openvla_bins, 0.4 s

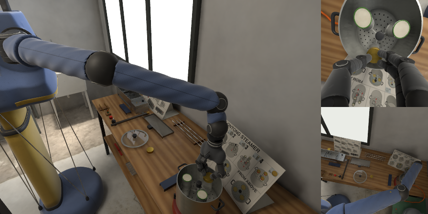R 225 304 836, 2 86 51, -68 -37 64, 15, tips 0 -19 176, 15 17 177, -15 19 177. Base. Camera 916, -1 -86 -51

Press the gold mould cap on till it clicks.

119 97 120 128 123 126 96 128 111 128 128 146 128 128 148 128 128 128 128
